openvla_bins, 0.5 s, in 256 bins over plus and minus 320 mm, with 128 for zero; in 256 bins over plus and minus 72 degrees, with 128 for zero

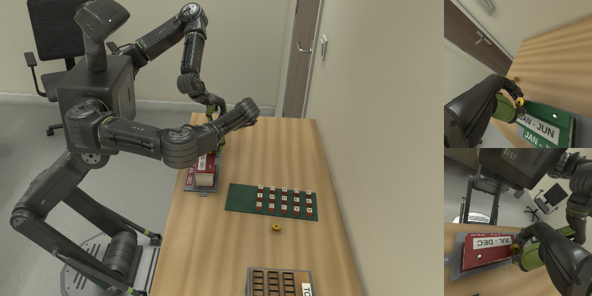R -31 5 1423, -9 81 58, -77 -43 47, 18, tips 14 31 123, 23 65 125, 6 63 124, -10 40 64, -21 39 58. L -22 -100 1579, 2 80 59, -75 41 -53, 18, tips 16 -30 124, 23 -63 125, 6 -64 125, -10 -40 64, -21 -39 58. Base. Camera 880, 3 -83 -55

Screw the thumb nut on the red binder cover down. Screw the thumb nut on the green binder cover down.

129 128 127 126 206 178 3 128 130 127 128 125 128 128 126 128 128 128 126 128 129 127 128 128 128 124 206 180 5 128 126 127 128 130 128 128 130 128 128 128 126 128 128 127 128 128 128
